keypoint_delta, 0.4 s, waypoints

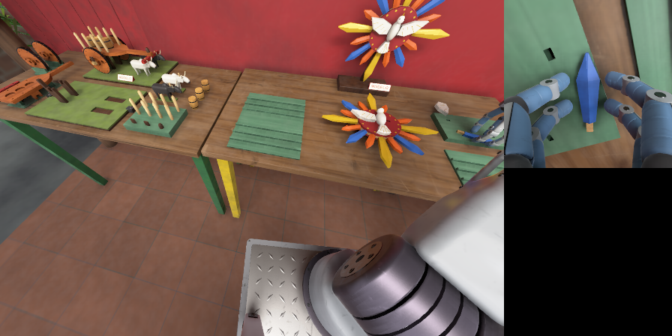R 817 426 429, 1 100 -1, -54 0 -84, 40, tips 19 -28 146, 18 28 147, -18 28 147, -18 -28 147. Base. Camera 1299, 0 83 56, 100 0 0

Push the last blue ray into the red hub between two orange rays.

R500500499495500492505500508t500505500i500495500m500495500r500505500 B500500500
